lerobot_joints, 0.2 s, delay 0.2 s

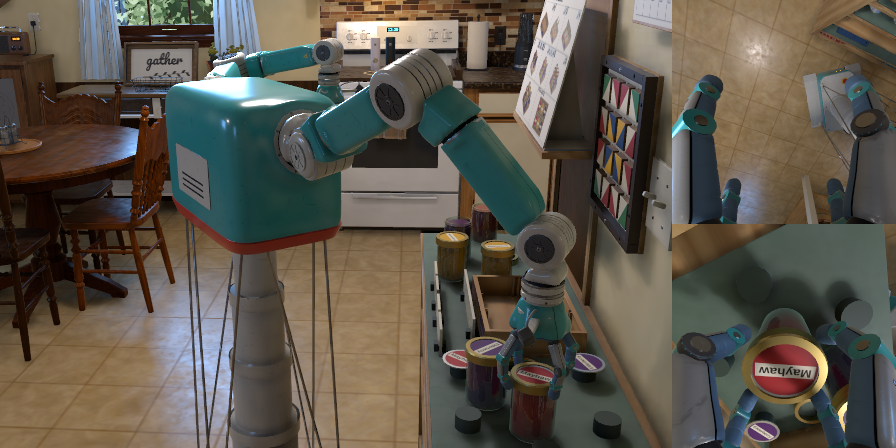R joints 8 122 -77 85 -26 43 42, 123 -750 107, 1 1 -100, 20 98 1, 78, tips 0 -46 123, 45 0 123, 0 45 123, -45 0 123. L joints 64 79 -45 117 -80 101 -5, 390 341 256, 0 0 -100, 53 -85 0, 126, tips 0 73 123, 73 0 123, 0 -73 123, -73 0 123. Torso joints 514. Base. Camera -612 -1466 687, 46 83 -32, 87 -50 -2
{"right_j1.pos": 8.5, "right_j2.pos": 122.4, "right_j3.pos": -77.4, "right_j4.pos": 85.0, "right_j5.pos": -26.4, "right_j6.pos": 42.8, "right_j7.pos": 41.6, "right_grip.pos": 62, "right_thumb_x.pos": 0.0, "right_thumb_y.pos": -45.7, "right_thumb_z.pos": 123.0, "right_index_x.pos": 45.1, "right_index_y.pos": 0.0, "right_index_z.pos": 123.2, "right_middle_x.pos": 0.0, "right_middle_y.pos": 45.4, "right_middle_z.pos": 122.9, "right_ring_x.pos": -45.3, "right_ring_y.pos": 0.0, "right_ring_z.pos": 123.1, "left_j1.pos": 63.9, "left_j2.pos": 79.3, "left_j3.pos": -44.5, "left_j4.pos": 116.6, "left_j5.pos": -80.1, "left_j6.pos": 101.1, "left_j7.pos": -5.3, "left_grip.pos": 100, "left_thumb_x.pos": 0.0, "left_thumb_y.pos": 72.7, "left_thumb_z.pos": 123.1, "left_index_x.pos": 72.8, "left_index_y.pos": 0.0, "left_index_z.pos": 123.1, "left_middle_x.pos": 0.0, "left_middle_y.pos": -72.8, "left_middle_z.pos": 123.1, "left_ring_x.pos": -72.8, "left_ring_y.pos": 0.0, "left_ring_z.pos": 123.1, "t1.pos": 514.3, "forward.pos": 0.0, "left.pos": 0.0, "turn_left.pos": 0.0}

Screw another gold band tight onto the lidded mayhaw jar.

{"right_j1.pos": 14.0, "right_j2.pos": 122.4, "right_j3.pos": -81.4, "right_j4.pos": 85.4, "right_j5.pos": -29.2, "right_j6.pos": 43.1, "right_j7.pos": 3.6, "right_grip.pos": 61, "right_thumb_x.pos": 0.0, "right_thumb_y.pos": -43.3, "right_thumb_z.pos": 123.0, "right_index_x.pos": 42.8, "right_index_y.pos": 0.0, "right_index_z.pos": 123.2, "right_middle_x.pos": 0.0, "right_middle_y.pos": 43.1, "right_middle_z.pos": 122.9, "right_ring_x.pos": -43.0, "right_ring_y.pos": 0.0, "right_ring_z.pos": 123.1, "left_j1.pos": 63.9, "left_j2.pos": 79.3, "left_j3.pos": -44.5, "left_j4.pos": 116.6, "left_j5.pos": -80.2, "left_j6.pos": 101.1, "left_j7.pos": -5.3, "left_grip.pos": 100, "left_thumb_x.pos": 0.0, "left_thumb_y.pos": 72.7, "left_thumb_z.pos": 123.1, "left_index_x.pos": 72.8, "left_index_y.pos": 0.0, "left_index_z.pos": 123.1, "left_middle_x.pos": 0.0, "left_middle_y.pos": -72.8, "left_middle_z.pos": 123.1, "left_ring_x.pos": -72.8, "left_ring_y.pos": 0.0, "left_ring_z.pos": 123.1, "t1.pos": 514.3, "forward.pos": 0.0, "left.pos": 0.0, "turn_left.pos": 0.0}
